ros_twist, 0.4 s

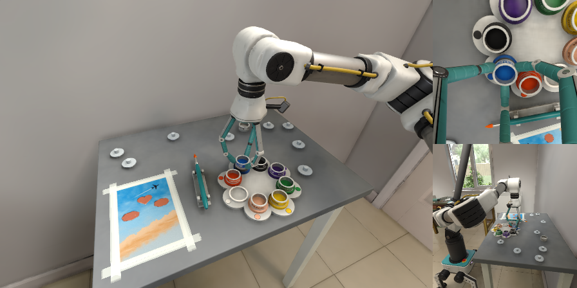R 614 -66 42, 0 0 -100, -58 81 0, 33, tips 0 -23 199, 20 12 199, -20 12 199. Base. Camera 244 174 441, 72 -31 -62, -39 -92 1

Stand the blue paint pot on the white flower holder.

twist: {linear: {x: 0.000, y: -0.001, z: -0.021}, angular: {x: 0.00, y: 0.00, z: 0.00}}
gripper: {position: 0.019}
thumb: {thumb_x: 0.000, thumb_y: 0.000, thumb_z: 0.000}
index: {index_x: 0.000, index_y: 0.000, index_z: 0.000}
middle: {middle_x: 0.000, middle_y: 0.000, middle_z: 0.000}
cmd_vel: {linear: {x: 0.000, y: 0.000}, angular: {z: 0.000}}
